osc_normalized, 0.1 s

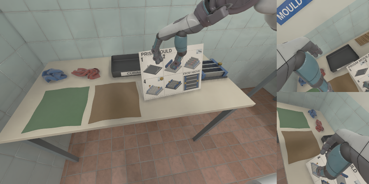R 547 -195 331, -1 0 -100, 77 64 0, 41, tips 21 27 153, 30 88 154, 6 89 154. L 664 -71 588, 0 0 -100, -100 0 0, 119, tips 22 14 152, 30 -130 154, 6 -130 154. Base. Head -11 49. Camera 203 -15 575, 65 -13 -75, -20 -98 0

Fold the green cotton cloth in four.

[0.000, 0.000, 0.000, 0.000, 0.000, 0.000, 0.31, 0.000, 0.000, 0.000, 0.000, 0.000, 0.000, 0.000, 0.000, 0.000, 0.000, 0.000, 0.000, 0.000, 0.000, 0.000, -1.00, 0.000, 0.000, 0.000, 0.000, 0.000, 0.000, 0.000, 0.000, 0.000, -0.033, 0.091, 0.001, 0.000, 0.000]
